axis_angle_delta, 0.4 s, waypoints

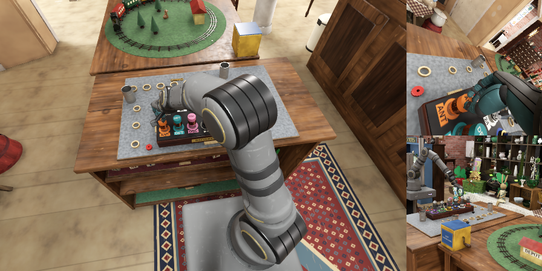R 502 234 134, 2 1 -100, 86 50 2, 9, tips 13 29 104, 18 51 105, 3 50 105. Base. Head -9 56. Camera 4 146 726, 55 -8 -83, -15 -99 0

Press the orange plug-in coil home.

position: 0.2 0.1 -0.2; gripper: 1.0; thumb: 0.0 -0.1 0.1; index: 0.0 0.0 0.0; middle: 0.0 0.1 0.0
base: 0.0 0.0 0.0
